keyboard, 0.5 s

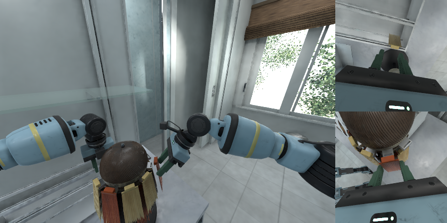R -26 326 314, -60 80 -5, -7 0 100, 46. L -286 396 381, -3 100 2, 75 1 66, 39. Base. Camera 601, 0 34 94, 100 0 0

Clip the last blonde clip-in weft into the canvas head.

R> x12 L> d4 f18 w7 k1 q1 l1
